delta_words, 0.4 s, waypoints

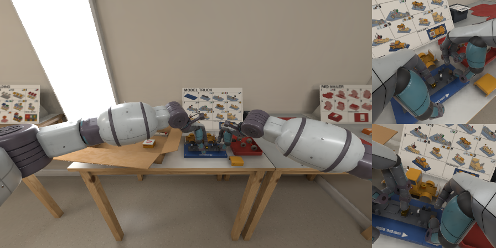R 182 428 567, -31 95 7, 9 -5 100, 13, tips 24 34 133, 26 81 135, 8 54 93. L 94 411 532, 37 91 -20, -30 -9 -95, 34, tips 22 -21 153, 21 -95 155, 9 -54 93. Base. Head 0 28. Camera 470, 0 47 88, 100 0 0

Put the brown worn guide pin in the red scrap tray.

R left 2 down 8 tipaway 0 close 1t500501500i500500500m500500500 L down 5 tipnear 1 open 2t500500500i499497500m500500499 B500500500
